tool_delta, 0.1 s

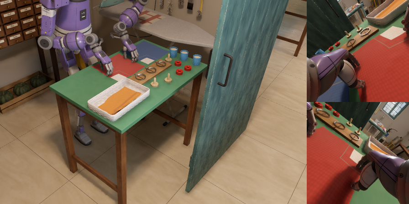R -253 1031 1646, 0 100 0, 79 1 -61, 52, tips 15 13 124, 21 80 126, 4 80 126, -13 81 122. L -115 1032 1814, -1 100 0, -79 -1 62, 52, tips 15 -13 124, 21 -80 125, 4 -80 125, -13 -81 121. Base. Camera 1853, 3 61 79, 100 -5 0

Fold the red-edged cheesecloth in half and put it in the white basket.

R500500508500500500501t500500500i500500500m500500500r500500500 L500500508500500500501t500501500i500500500m500499500r500500500 B500500500
